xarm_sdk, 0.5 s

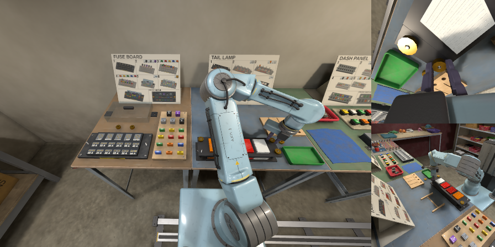R 357 -227 71, 1 1 -100, 61 80 1, 23. Base. Camera 18 186 575, 66 1 -76, 2 -100 0
arm.set_servo_cartesian([356.8, -226.8, 70.8, 179.3, 0.0, 142.7])
arm.set_gripper_position(271)
base.move(0.0, 0.0, 0.0)

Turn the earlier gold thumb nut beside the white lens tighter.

arm.set_servo_cartesian([352.9, -217.8, 70.8, 179.6, -0.3, 87.6])
arm.set_gripper_position(162)
base.move(0.0, -0.1, 0.0)
